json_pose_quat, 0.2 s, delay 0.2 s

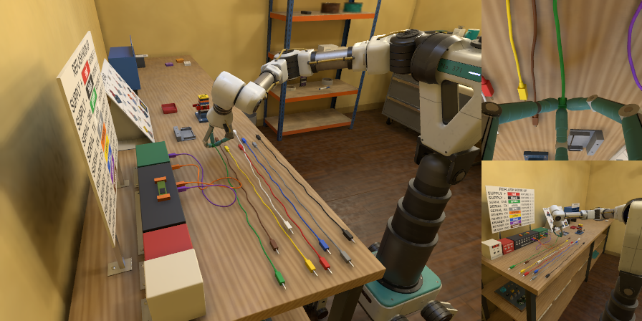R 616 -422 57, 5 -51 -86, 90 -35 26, 6, tips 0 -11 199, 9 7 199, -4 2 197. Base. Camera 836 505 567, -28 -80 -53, -94 33 0
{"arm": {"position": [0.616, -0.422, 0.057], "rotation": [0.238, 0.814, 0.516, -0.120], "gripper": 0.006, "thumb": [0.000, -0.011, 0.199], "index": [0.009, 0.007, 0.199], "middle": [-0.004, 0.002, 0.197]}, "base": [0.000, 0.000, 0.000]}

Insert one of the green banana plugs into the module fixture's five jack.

{"arm": {"position": [0.627, -0.364, 0.096], "rotation": [0.277, 0.710, 0.642, -0.086], "gripper": 0.000, "thumb": [0.000, -0.004, 0.197], "index": [0.002, -0.003, 0.195], "middle": [-0.001, 0.001, 0.196]}}
